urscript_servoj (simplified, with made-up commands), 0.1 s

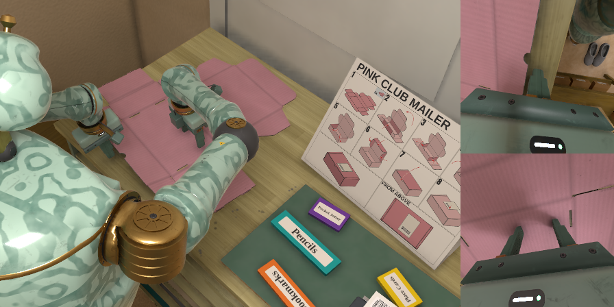R joints 80 7 -96 62 100 -90 113, 546 -43 16, 9 -5 -99, -48 -88 0, 60. L joints 45 33 -60 115 87 -120 -11, 398 125 24, 13 -6 -99, -87 47 -14, 0. Torso joints 383. Base. Camera -289 -522 1118, 58 26 -78, 41 -91 0
right: servoj([1.3899, 0.1202, -1.6798, 1.0789, 1.7532, -1.5687, 1.9798])
right: rq_move(117)
left: servoj([0.7817, 0.5717, -1.0549, 2.0107, 1.5229, -2.1016, -0.1986])
left: rq_move(255)
set_torso([0.383])
set_base([0.000, 0.000, 0.0000])

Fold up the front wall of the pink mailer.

right: servoj([1.3607, 0.1112, -1.6853, 1.0539, 1.7324, -1.5367, 1.9549])
left: servoj([0.7596, 0.5593, -1.0497, 1.9803, 1.4648, -2.0601, -0.2460])
left: rq_move(254)
set_torso([0.382])
set_base([0.000, 0.000, 0.0004])
